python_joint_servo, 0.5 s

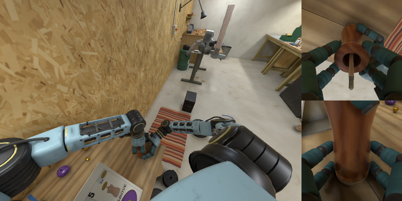R joints 10 54 -50 85 138 -61 -28, 337 -139 30, -6 96 -29, 100 6 0, 48, tips 19 -32 131, 19 32 131, -19 33 131, -19 -33 131. L joints 88 -11 -107 84 90 -73 -122, 338 -139 122, -1 -1 -100, 80 -60 0, 29, tips 19 22 130, 19 -23 130, -19 -23 130, -19 24 130. Torso joints 819. Base. Camera 120 -51 665, 59 -43 -68, -59 -81 0
right.servo_j([0.183, 0.935, -0.879, 1.490, 2.402, -1.065, -0.497])
right.gripper.move(0.048)
right.move_thumb(0.019, -0.032, 0.131)
right.move_index(0.019, 0.032, 0.131)
right.move_middle(-0.019, 0.033, 0.131)
right.move_ring(-0.019, -0.033, 0.131)
left.servo_j([1.529, -0.186, -1.859, 1.458, 1.570, -1.272, -2.136])
left.gripper.move(0.029)
left.move_thumb(0.019, 0.022, 0.130)
left.move_index(0.019, -0.023, 0.130)
left.move_middle(-0.019, -0.023, 0.130)
left.move_ring(-0.019, 0.024, 0.130)
torso.move(0.819)
base.move(0.000, 0.000, 0.000)

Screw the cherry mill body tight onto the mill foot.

right.servo_j([0.184, 0.937, -0.880, 1.494, 2.402, -1.066, -0.495])
right.move_middle(-0.019, -0.006, 0.117)
right.move_ring(-0.019, 0.007, 0.116)
left.servo_j([1.535, -0.189, -1.857, 1.457, 1.577, -1.277, -2.617])
left.gripper.move(0.034)
left.move_thumb(0.019, 0.026, 0.130)
left.move_index(0.019, -0.027, 0.130)
left.move_middle(-0.019, -0.027, 0.130)
left.move_ring(-0.019, 0.028, 0.131)
torso.move(0.818)
